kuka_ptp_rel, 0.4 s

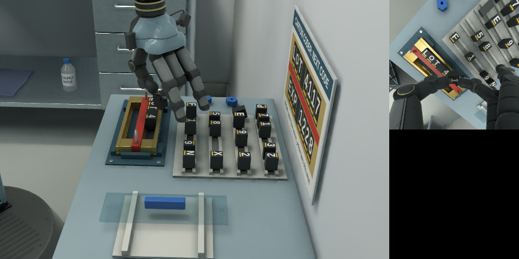R joints -16 40 4 110 -3 25 27, 662 218 103, 6 5 -100, 99 -10 6, 16, tips 0 -21 158, 30 101 174, 0 18 160, -30 97 176. Torso joints 627. Base. Camera 1296 -446 572, -54 66 -52, 77 64 2

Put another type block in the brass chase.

PTP_REL {A1 7.60, A2 -0.14, A3 7.68, A4 3.10, A5 -12.77, A6 -2.75, A7 -25.85}
GRIP(1.5)
SET_index({index_x 0.0, index_y -2.5, index_z 1.4})
